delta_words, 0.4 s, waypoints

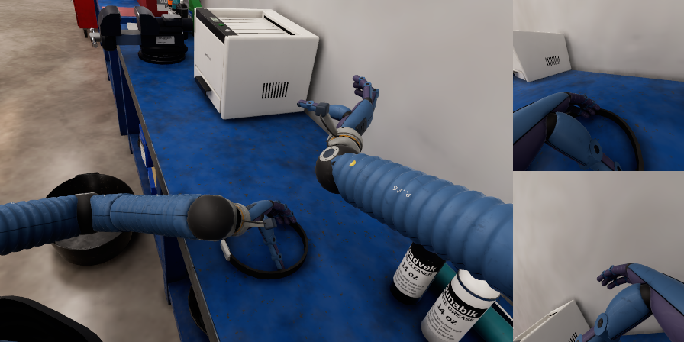R 197 297 720, -34 1 94, 89 -33 32, 116, tips 15 -27 139, 23 111 142, 6 111 142, -11 111 137. L 133 594 544, 64 77 -4, -21 12 -97, 116, tips 15 26 139, 23 -111 142, 6 -110 142, -11 -112 137. Camera 617, 7 59 80, 99 -11 0

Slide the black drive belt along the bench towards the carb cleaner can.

R right 0 tipaway 0 L right 58 near 81 cw 7t500505497m500499500
